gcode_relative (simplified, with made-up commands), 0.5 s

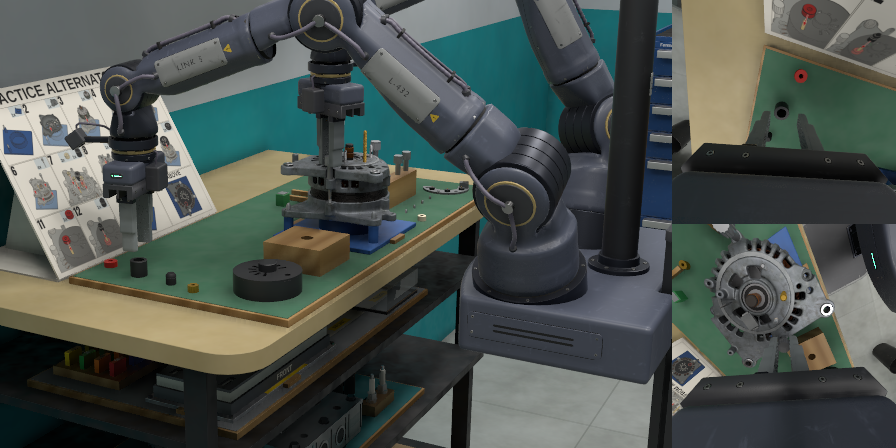R 419 73 152, 0 -1 -100, -92 40 0, 15. L 590 348 67, 0 0 -100, 20 -98 0, 38. Base. Camera -387 1596 547, 44 -85 -28, -89 -46 1

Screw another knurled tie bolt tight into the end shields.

T1 G91 G1 X0.0 Y-0.1 Z0.2 A0.0 B0.1 C51.3 S29.9
